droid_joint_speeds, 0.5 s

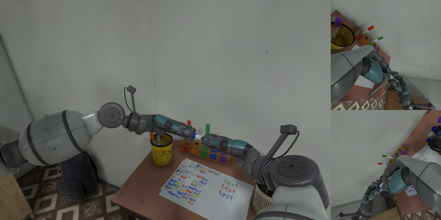R joints 16 25 -9 93 88 -60 50, 623 -127 250, -10 100 0, 81 8 -58, 4, tips 22 45 153, 34 69 155, 9 68 155. L joints 13 17 -24 105 48 -40 85, 617 -56 254, 16 -99 -6, -81 -17 56, 4, tips 23 -44 153, 33 -65 155, 9 -71 155. Torso joints 561. Base. Camera 182 -328 595, 68 58 -45, 64 -77 -2

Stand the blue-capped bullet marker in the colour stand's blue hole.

[0.00, -0.01, -0.01, 0.01, -0.01, 0.01, 0.01, 0.92, -0.001, -0.021, 0.004, 0.003, 0.017, 0.005, 0.000, 0.011, 0.001, 0.00, 0.00, 0.00, 0.00, 0.00, 0.00, 0.00, 1.00, 0.000, 0.000, 0.000, 0.000, 0.000, 0.000, 0.000, 0.000, 0.000, 0.000, 0.000, 0.000, 0.000]
